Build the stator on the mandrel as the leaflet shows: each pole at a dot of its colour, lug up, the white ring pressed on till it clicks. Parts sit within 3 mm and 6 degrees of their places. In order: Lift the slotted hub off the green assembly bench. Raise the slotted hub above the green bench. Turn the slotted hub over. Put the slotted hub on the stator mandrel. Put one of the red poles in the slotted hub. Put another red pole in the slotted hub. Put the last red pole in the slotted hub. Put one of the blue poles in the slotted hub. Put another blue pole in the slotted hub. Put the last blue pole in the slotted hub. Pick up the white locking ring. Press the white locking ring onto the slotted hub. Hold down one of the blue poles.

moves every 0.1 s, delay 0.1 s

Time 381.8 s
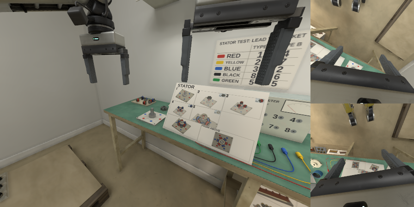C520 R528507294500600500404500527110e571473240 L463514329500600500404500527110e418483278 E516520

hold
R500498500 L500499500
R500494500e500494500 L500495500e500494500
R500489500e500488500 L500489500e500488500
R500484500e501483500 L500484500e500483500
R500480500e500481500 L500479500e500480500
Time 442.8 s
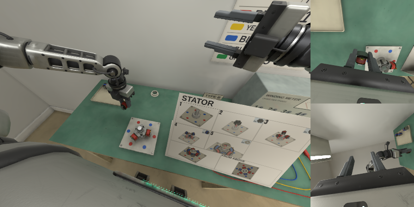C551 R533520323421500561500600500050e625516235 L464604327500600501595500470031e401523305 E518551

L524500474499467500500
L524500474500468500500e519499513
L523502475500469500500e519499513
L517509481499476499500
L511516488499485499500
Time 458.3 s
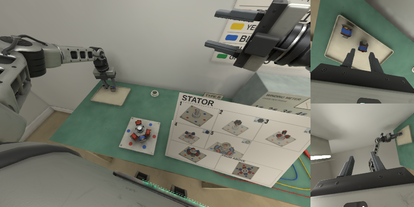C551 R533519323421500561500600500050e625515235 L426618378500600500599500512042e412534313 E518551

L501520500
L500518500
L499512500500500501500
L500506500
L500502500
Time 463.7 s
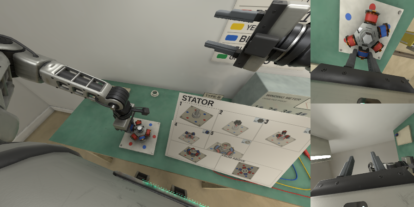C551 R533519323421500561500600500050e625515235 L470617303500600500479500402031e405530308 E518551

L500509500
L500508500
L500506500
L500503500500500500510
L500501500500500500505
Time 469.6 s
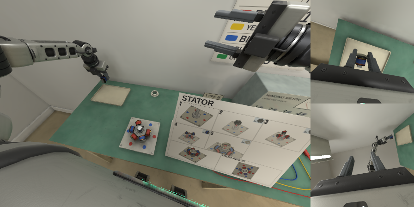C551 R533520323421500561500600500050e625515235 L422604380504596528599501485031e395526300 E518551

L541500458499510499500
L541501459499510499500
L541501459499510500500
L541501458499510500500
L541500458499510500500
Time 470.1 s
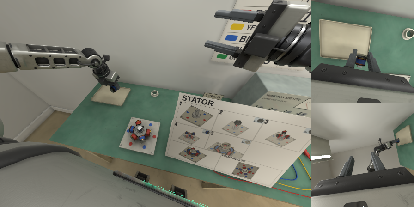C551 R533519323421500561500600500050e625515235 L445604357509596526594500466031e392525296 E518551

L540500458499510500500e506497506
L540500459500510499500e509496509
L541501459500510499500
L541501459499510500500
L540500459499510500500
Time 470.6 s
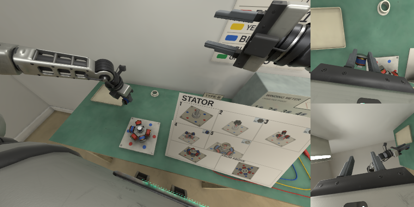C551 R533519323421500561500600500050e625515235 L467604335514596524586500449031e397524302 E518551

L540500459500510500500
L539500459500510500500e534499524
L537502462500509500500
L526510473500506500500
L514518485499504499500
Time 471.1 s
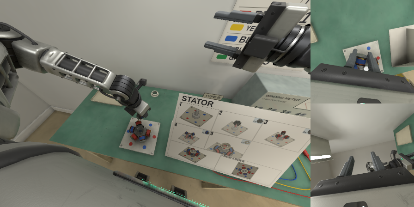C551 R533520323421500561500600500050e625516235 L488606313517596521576501435031e414527314 E518551

L505517494
L501511499500500500500
L500506500
L500503500
L500502500
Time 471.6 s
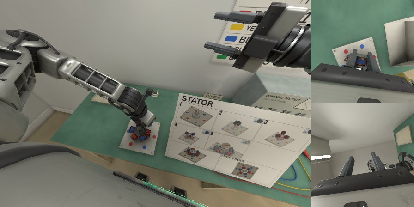C551 R533520323421500561500600500050e625516235 L491612311518596520575500433031e416531315 E518551

hold
hold
hold
L501501502500499500500
L501502503500497500500
L501505502
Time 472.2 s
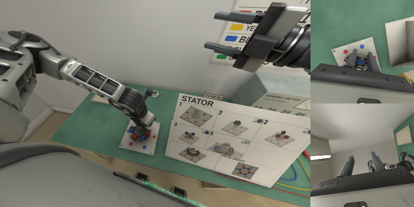C551 R533520323421500561500600500050e625516235 L491613311518596521575500434031e417531315 E518551

L500507501
L500508500
L500507499e504500502
Le502501501
hold
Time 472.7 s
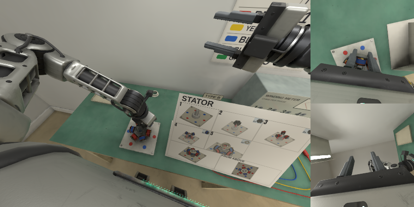C551 R533520323421500561500600500050e625516235 L491615312517596521576501435031e418531316 E518551

L499505499
hold
L499504499
L499500499
L499496499
L500492500
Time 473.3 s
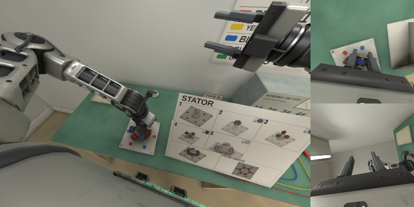C551 R533520323421500561500600500050e625516235 L491615312518596521576500435031e417532315 E518551

L500491500
L500494500
L500496500
hold
hold
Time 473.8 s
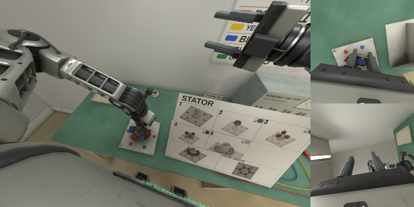C551 R533520323421500561500600500050e625516235 L491612312518596521576500435031e417530315 E518551

hold
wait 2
L500500501502499498500
L500502501504499496500
L500505500503499497500
L500508499
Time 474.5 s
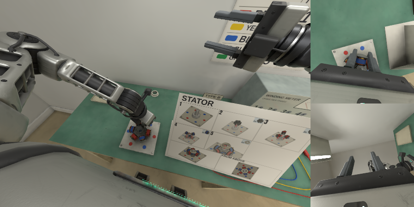C551 R533520323421500561500600500050e625516235 L491613312521595525577500436031e415532314 E518551

L501509500
L500509499
hold
hold
hold
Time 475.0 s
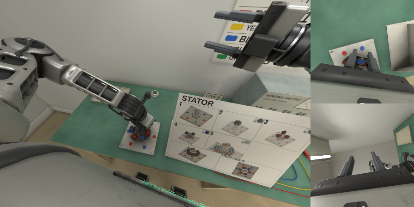C551 R533520323421500561500600500050e625516235 L491616312521595525577500436031e416534314 E518551

L500504501e503498502
L500508501e505501502
L500509501e501506500
L500508500e501505500
L500506500
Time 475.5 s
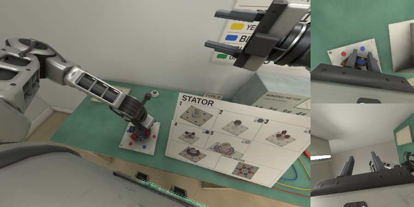C551 R533519323421500561500600500050e625515235 L491619312521595525577500437031e417535315 E518551

L500503501500500500510
L500501501500500500505
hold
hold
L500500499
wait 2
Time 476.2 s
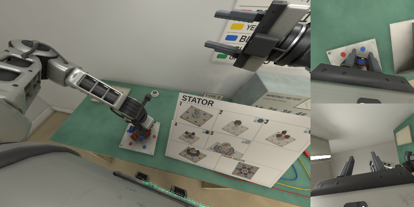C551 R533519323421500561500600500050e625515235 L491620312521595525577500437036e417536315 E518551

hold
L500493500
L500483501500501500500
L501470507500502501500
L502463516498504502522
L504474532496509504500e501473500
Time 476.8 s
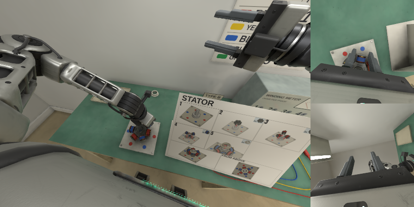C551 R533519323421500561500600500050e625515235 L491611314521595524576500435036e415528314 E518551

L507489547495513505500e511480504
L508497554495514506500e517488507
L507499555495515506500
L507500555495515507500
L506500554496515507500
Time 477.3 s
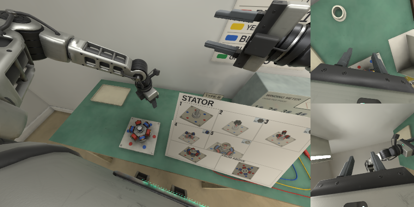C551 R533519323421500561500600500050e625515235 L495606341515598510558500418058e425523318 E518551

L506500553497515507500
L505501551497514507500
L505506545498512507500
L504512539499510506500
L503516532499508505500
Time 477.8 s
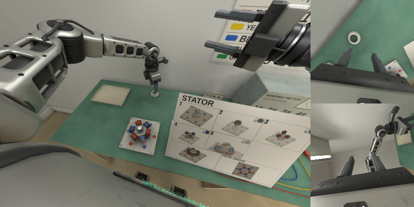C551 R533519323421500561500600500050e625515235 L498607367504600501535500406058e447530322 E518551

L501523519500505503500
L500526507
L498521502
L499513500
L500507500
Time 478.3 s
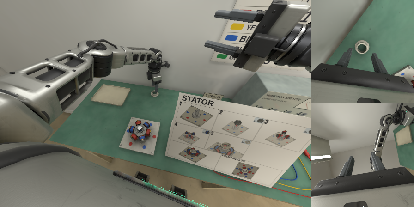C551 R533519323421500561500600500050e625515235 L498618374500600500530500405058e456539321 E518551

L500504500
hold
hold
L500501500
L500508500
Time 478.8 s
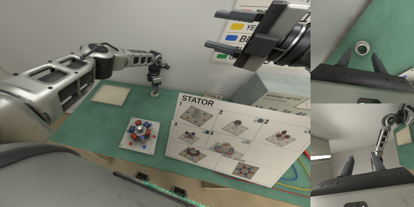C551 R533519323421500561500600500050e625515235 L498619374500600500530500405058e456540320 E518551

L499515500
L499518500
L500517500
L501511500
hold
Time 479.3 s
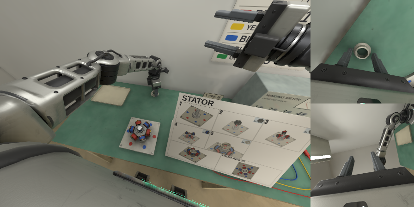C551 R533519323421500561500600500050e625515235 L498627374500600500530500405058e460546319 E518551

L500500500
hold
L499499500500500501460
L500499500500500501460
L500500500500500500460
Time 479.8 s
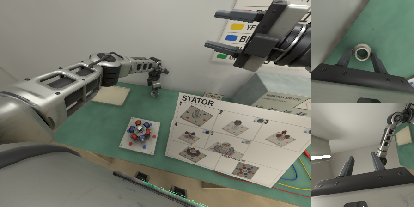C551 R533519323421500561500600500050e625515235 L498627374499600500530500405041e461545319 E518551

L500501500500500500490
L500499500500500500490
L500492500500500500490
L500483501
L500469500
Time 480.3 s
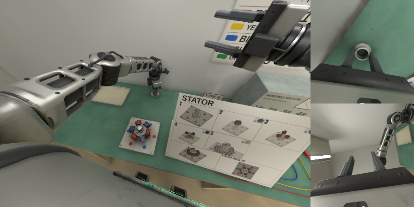C551 R533519323421500561500600500050e625515235 L498625374500600500530500405040e459543320 E518551

L500456498
L497452489499499500500
L495458477499498500500e466463504
L491474463499497500500
L488491451499496500500
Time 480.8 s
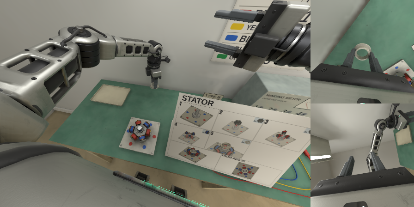C551 R533519323421500561500600500050e625515235 L497603367500600501532501405040e442525322 E518551

L487500446499496500500
L487501444499496500500
L488501443499496500500
L487501444499496500500
L487501444499496500500e481494493
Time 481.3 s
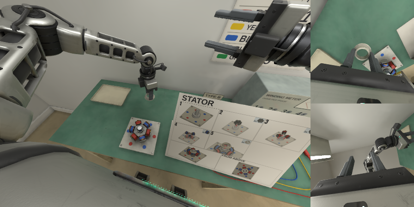C551 R533519323421500561500600500050e625515235 L490602337500600501539501408040e425519318 E518551

L487501443499496501500e485494494
L487500444499496501500e488496495
L488501447499496500500e491498496
L490502457499496500500e494503497
L493504468e497505499
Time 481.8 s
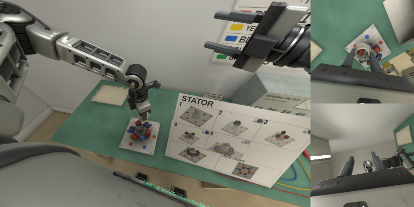C551 R533520323421500561500600500050e625516235 L483603308500600500545500411040e418518315 E518551

L495506481499499500500e500504500
L498507491500499500500
L500506497
L500504499
hold
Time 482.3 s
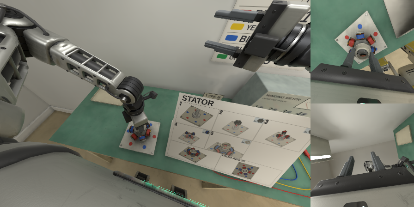C551 R533519323421500561500600500050e625515235 L482605300499600500547500412040e418520315 E518551

hold
hold
L499504501
L498509501
L498513500
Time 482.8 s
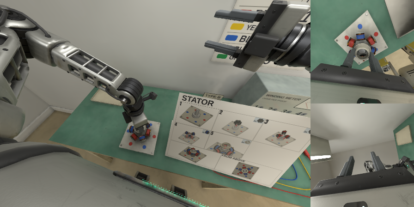C551 R533519323421500561500600500050e625515235 L481607301499600500547500412040e418521316 E518551

L499515500
L500513500
L500510500
L500505500
L500502500
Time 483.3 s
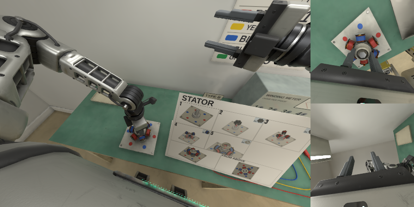C551 R533519323421500561500600500050e625515235 L481613301500600500547500412040e419525316 E518551

hold
hold
L500502500
L500504500
L500506500
L500509500
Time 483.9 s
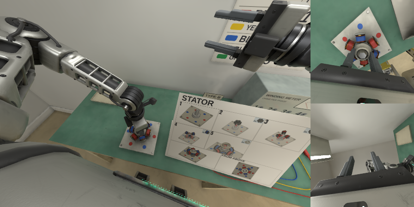C551 R533519323421500561500600500050e625515236 L481614301499600500547501412040e420525317 E518551

L500512500
L500513500
hold
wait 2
L499509500
L499505500
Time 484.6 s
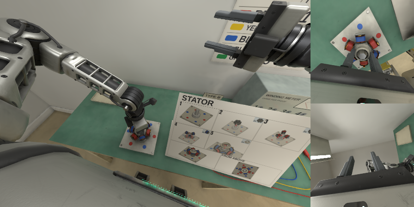C551 R533519323421500561500600500050e625516236 L481614301500600500547500412040e420526317 E518551

L499502500
L500499500
L500498500
hold
hold
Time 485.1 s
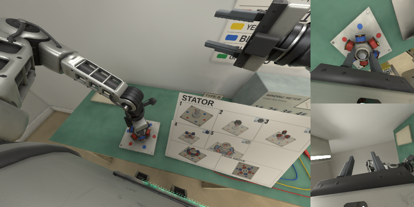C551 R533519323421500561500600500050e625515235 L481614301500600500547500412040e420525316 E518551

L500499500
L500500500500500500511
hold
hold
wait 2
L500494500
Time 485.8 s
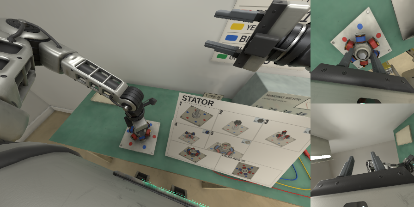C551 R533519323421500561500600500050e625515235 L481614301500600500547500412051e420526316 E518551

L500486500e498488499
L500473500
L500462500
L500457500
L500457500
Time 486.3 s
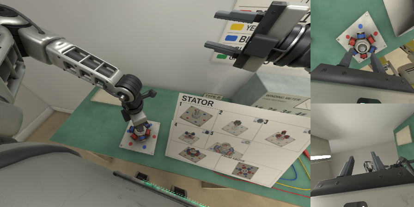C551 R533520323421500561500600500050e625516235 L481598301500600500547500412051e416516314 E518551

L499465500
L499476500e496485494
L500485500
L501491500
L500495500
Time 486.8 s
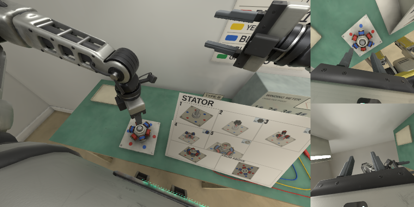C551 R533520323421500561500600500050e625515235 L481585301500600500547500412051e413509311 E518551

L500497500
hold
hold
L500500500
hold
